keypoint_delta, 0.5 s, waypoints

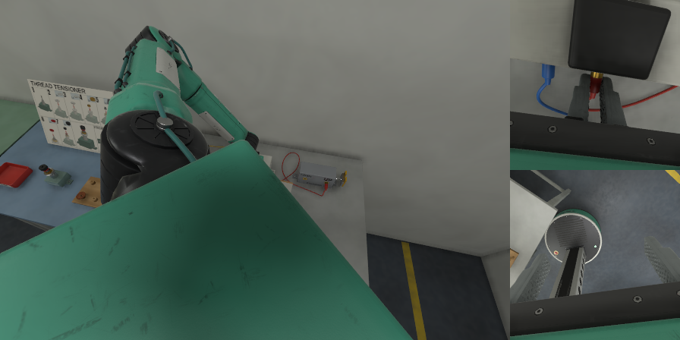R 532 251 -96, 0 100 0, 54 0 -84, 110. L -23 798 525, 3 100 9, 98 -1 -22, 12. Base. Head 57 56. Camera 846, 0 83 56, 100 0 0

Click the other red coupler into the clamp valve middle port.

R500500499501500500501500500 L503499515488500504511500499
